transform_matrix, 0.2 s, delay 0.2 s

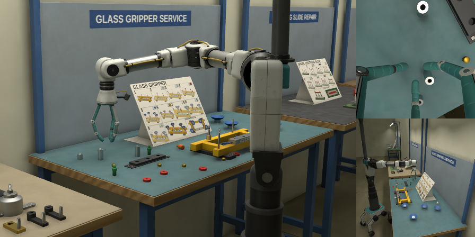R 626 -423 79, -1 1 -100, 15 99 0, 33, tips 0 -23 200, 20 11 200, -20 11 200. Base. Camera 87 1610 618, 12 -97 -21, -99 -13 2
matrix: -0.988 0.151 -0.012 0.626 0.151 0.988 0.006 -0.423 0.013 0.004 -1.000 0.079; gripper: 0.033; thumb: 0.000 -0.023 0.200; index: 0.020 0.011 0.200; middle: -0.020 0.011 0.200
base: 0.000 0.000 0.000

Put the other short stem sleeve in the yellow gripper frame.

matrix: -0.988 0.151 -0.003 0.717 0.151 0.988 0.002 -0.377 0.003 0.002 -1.000 0.065; thumb: 0.000 -0.023 0.199
